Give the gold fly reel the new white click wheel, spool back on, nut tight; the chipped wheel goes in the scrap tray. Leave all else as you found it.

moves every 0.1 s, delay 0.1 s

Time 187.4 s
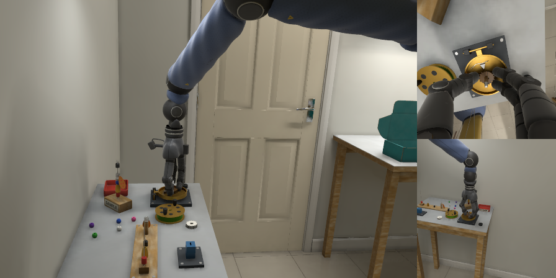C515 R473617529500600500521500598026t500473677i515521678m485522678e519470448

Rt500504499i500498499m500497499
Rt500507498i500496499m500494499
Rm500493499
R502498499m500495499
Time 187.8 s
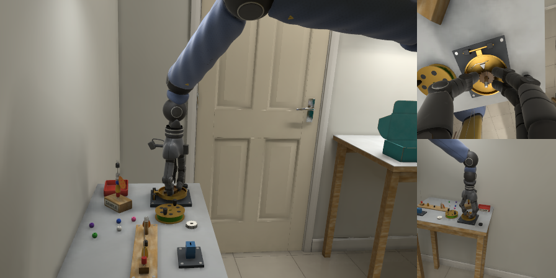C515 R473617529500600500521500598025t500474676i515521678m485522678e519470448

R502490499m500496499
R501480500
R501472500
R501469499t500505499m500497499
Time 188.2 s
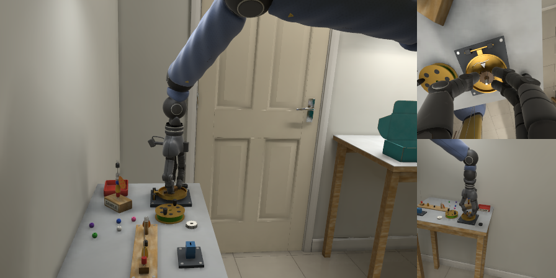C515 R472612529500600500521500598024t500474676i515520678m485521678e520466446

R498469500m500496499e502483505
R492473502500499501500e501486509
R478484504501498506500e499496510
R465495507502497510500e497506511
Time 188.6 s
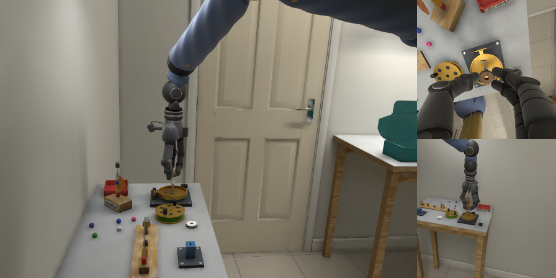C515 R469600530498600500520500598024t500474677i515520678m485521678e521459446

R456503509502497512500e495513515
R451506510502497513500e494518518
R449508511502497514500e494521519
R449507510502496515500e494522520
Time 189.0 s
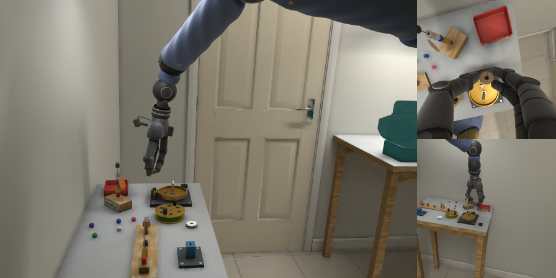C515 R449603534481598503515500599024t500474677i515520678m485521678e520464452

R453506510502496515500e495521519
R459506508502497514500
R470504506501498511500
R481502504501498508500
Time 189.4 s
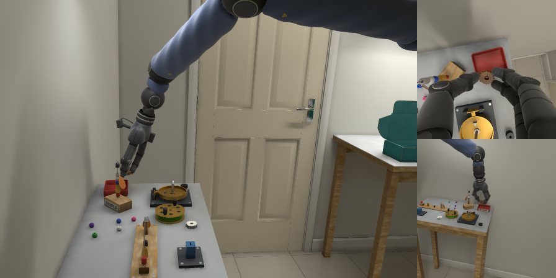C515 R430606538465594504511500599024t500474677i515520678m485521678e518469457

R491500502
R497498500
hold
R501498499500500501500
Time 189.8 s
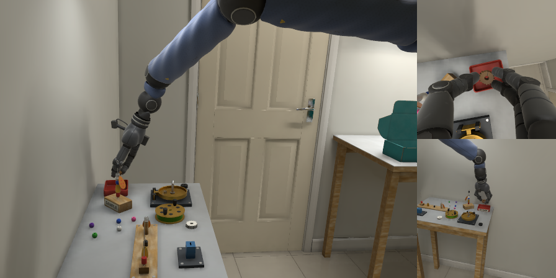C515 R424607540459591504509500600024t500474677i515520678m485521678e518472459

hold
hold
R500505501
R498512501
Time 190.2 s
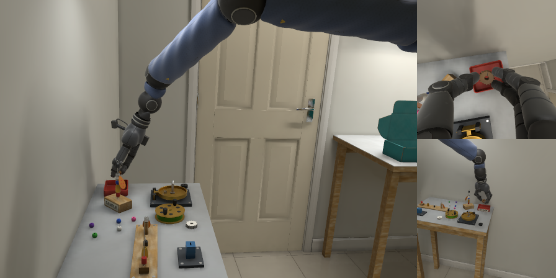C515 R424607540458591504509500600024t500474677i515520678m485521678e518473459

R496516501
R497516501
R499513500e499516511
R501510500e499513511
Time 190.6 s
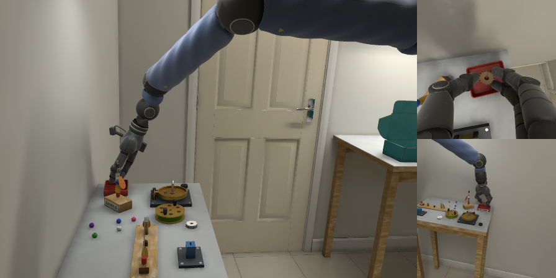C515 R422614540459591504509500600024t500474677i515520678m485521678e517479462

R501508500
R501508499
hold
hold
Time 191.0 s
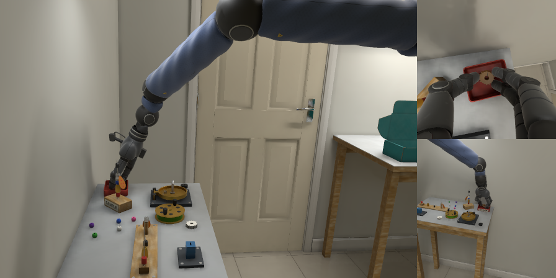C515 R422619540458591504509500600024t500474677i515520678m485521678e517481463

hold
R502498499
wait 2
Rt500504499m500497499
Rt500501500i500499500m500499500
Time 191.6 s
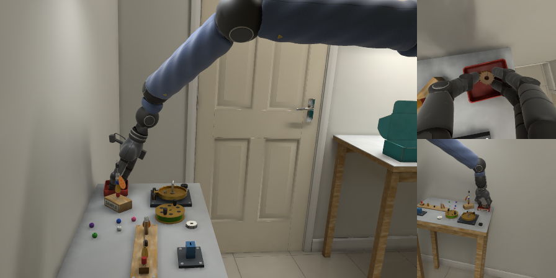C515 R422619540458591504509500600024t500474677i515520678m485521678e517481463

Rt500499500i500501500m500501500
Rt500498500i500502500m500502500
Rt500497500i500504500m500504500
R501496500t500496500i500505500m500505500
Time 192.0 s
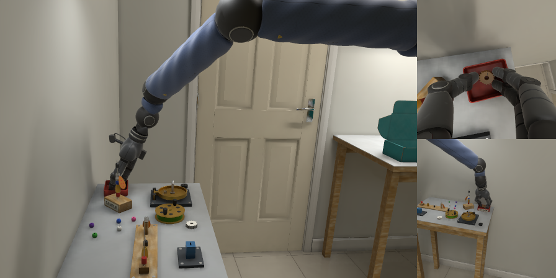C515 R422619540458591504509500600029t500472677i515522678m485523678e517481463

R501489500t500495500i500508500m500507500
R502480500t500497500
R504471499
R508468500e501483501
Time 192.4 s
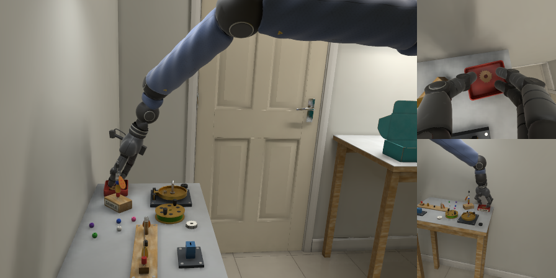C515 R422612541458591504509500600040t500468677i515530678m485530678e517476461

R520473504e502482499
R532480507e502485497
R537488508e501491498
R537493508e501495499
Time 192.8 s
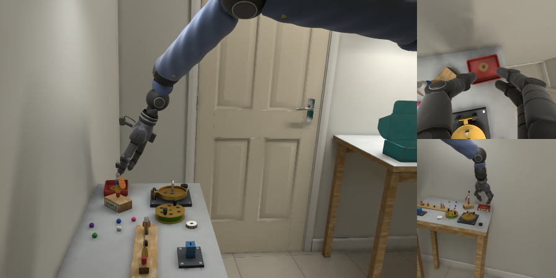C515 R432604543458591504509500600040t500468677i515530678m485530678e518469458

R529495506
R519496504
R510497502
hold
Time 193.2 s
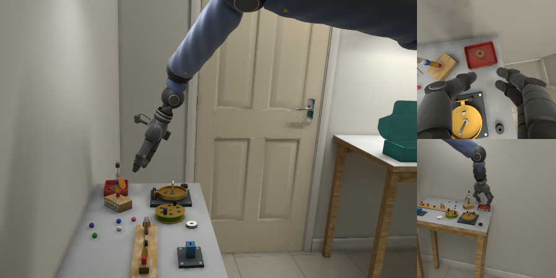C515 R443603545458591504509500600040t500468677i515530678m485530678e519465456

hold
hold
Ri500501500m500501500
Rt500492503i500509503m500509503
Rt500472505i500527504m500528505
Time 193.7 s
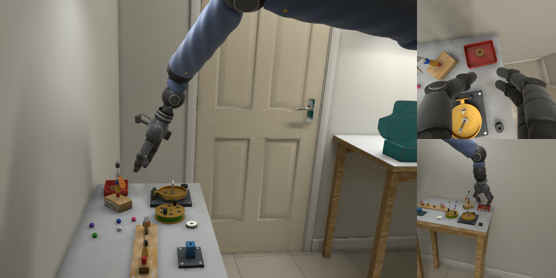C515 R443603545458591504509500600043t500466678i515532679m485532679e519465456

Rt500452502i500547502m500541503
Rt500453498i500548497m500550497
Rt500466495i500532496
Ri500518496m500521496
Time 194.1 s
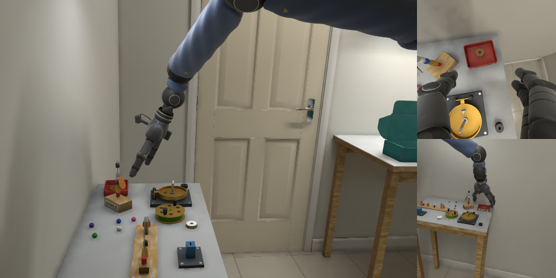C515 R443603545458591504509500600145t500415679i515582680m485583680e519465456

Rt500493497m500507498
hold
R503498499t500503499i500497499m500496499
R509498495500501499500t500512500i500489500m500488500
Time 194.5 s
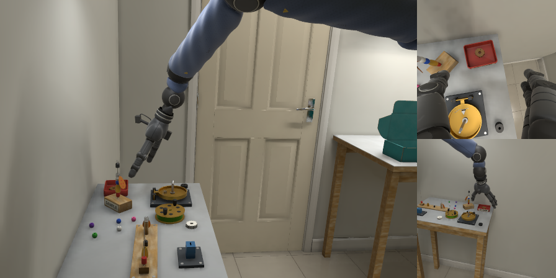C515 R443603545458591504509500600152t500409677i515589678m485589678e519465456

R515498490500502498500t500512500i500489500
R518497486500502497500t500511500i500489500m500489500
R520498485499502496500t500507499i500489499m500490499
R520498486499503496500t500506500i500489500m500490500e501498493
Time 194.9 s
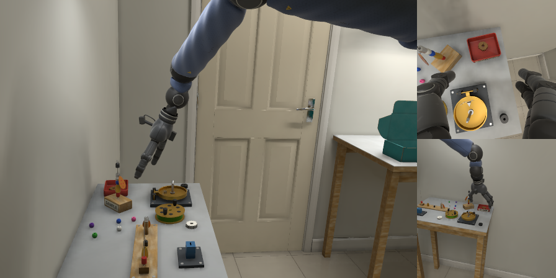C515 R450603540462593504512500599128t500424677i515574678m485574679e520463450

R519498486500503496500t500505500i500489500m500489500e502497490
R520498485500503496500t500506500i500488500m500488500e502498489
R520499485499503495500t500507500i500489500m500489500
R519498484499502495500t500508500i500489500m500489500
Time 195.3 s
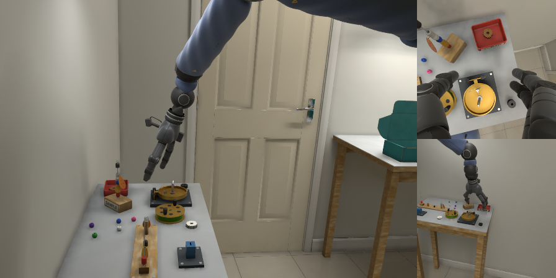C515 R458603534468595505517500599107t500431677i515560678m485560678e522460443

R519499484499502496500t500508500i500488500m500488500
R519498484499503496500t500509500i500488498m500488499
R519498484500503495500t500509500i500488493m500488494
R518498484500503495500t500509500i500488487m500488488e503498490
